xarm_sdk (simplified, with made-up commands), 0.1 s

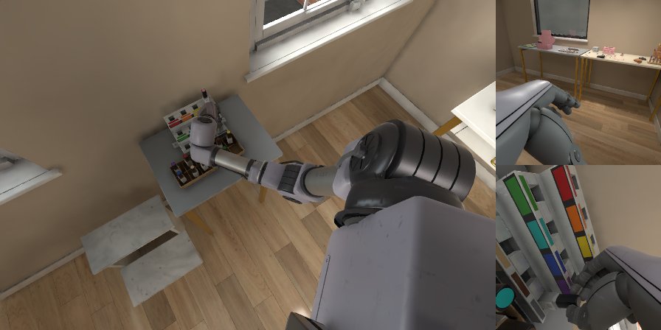R 468 -493 888, -30 -48 -82, 83 -55 2, 15, tips 15 34 123, 22 64 125, 5 63 124, -12 42 56, -27 39 51. L 514 413 1033, 63 9 -77, 4 -100 -9, 96, tips 15 12 123, 26 -105 124, 5 -106 125, -16 -106 122, -40 -102 103. Base. Camera 181 -55 1654, 14 -37 -92, -94 -35 0
right.set_servo_cartesian([467.8, -493.3, 887.6, 178.9, 34.8, 56.0])
right.set_gripper_position(129)
right.move_thumb(15.0, 33.8, 123.0)
right.move_index(21.9, 63.5, 124.8)
right.move_middle(5.0, 63.2, 124.5)
right.move_ring(-11.7, 42.1, 56.4)
right.move_little(-27.5, 38.9, 51.4)
left.set_servo_cartesian([514.1, 413.1, 1033.0, -173.2, -39.1, -2.3])
left.set_gripper_position(850)
left.move_thumb(15.0, 12.0, 123.1)
left.move_index(25.9, -105.4, 124.4)
left.move_middle(5.0, -106.2, 125.3)
left.move_ring(-16.1, -106.4, 121.7)
left.move_little(-39.7, -102.0, 103.2)
base.move(0.0, 0.0, 0.0)

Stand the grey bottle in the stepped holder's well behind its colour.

right.set_servo_cartesian([468.0, -491.0, 918.6, 178.8, 34.8, 56.0])
right.set_gripper_position(180)
right.move_thumb(15.0, 29.8, 123.0)
right.move_index(21.8, 66.4, 124.8)
right.move_middle(5.0, 66.0, 124.5)
right.move_ring(-11.7, 41.1, 57.4)
right.move_little(-27.5, 38.9, 52.3)
left.set_servo_cartesian([514.5, 413.0, 1033.1, -173.2, -39.1, -2.3])
